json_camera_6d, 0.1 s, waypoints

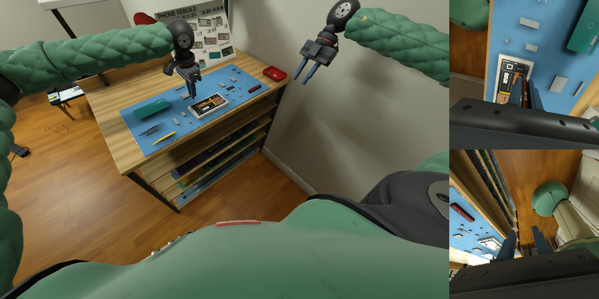R 306 -286 607, -39 74 55, 62 65 -44, 34. L -141 -248 652, 0 55 83, -64 -64 42, 12. Base. Camera 506, 0 -55 -83
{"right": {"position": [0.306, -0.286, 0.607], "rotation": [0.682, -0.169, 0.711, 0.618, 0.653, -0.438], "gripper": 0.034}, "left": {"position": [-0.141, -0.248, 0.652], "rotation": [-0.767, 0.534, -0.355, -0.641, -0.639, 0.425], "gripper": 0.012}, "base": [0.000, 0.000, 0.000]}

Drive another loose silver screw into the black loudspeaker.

{"right": {"position": [0.307, -0.286, 0.607], "rotation": [0.677, -0.161, 0.718, 0.618, 0.654, -0.436], "gripper": 0.034}, "left": {"position": [-0.067, -0.279, 0.671], "rotation": [-0.346, 0.782, -0.518, -0.938, -0.289, 0.190], "gripper": 0.000}, "base": [0.000, 0.000, 0.000]}
